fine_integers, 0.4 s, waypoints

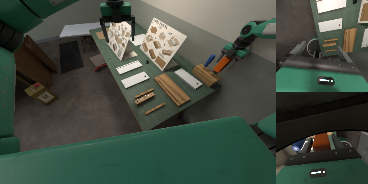R 535 -655 172, -1 -1 -100, -95 -32 1, 68. L 590 -1 363, 0 0 -100, 0 -100 0, 110. Base. Head -9 55. Camera 126 -14 580, 56 -9 -83, -15 -99 0
53547,-65522,17229,25452,-18174,-34,6783,58988,-132,36308,-31394,-9,31,11000,0,0,0,-1552,9667

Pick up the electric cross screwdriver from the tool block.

53568,-65489,15466,25470,-18179,-16,6783,58969,-111,36281,-31403,-10,19,11000,3,1,0,-1552,9667
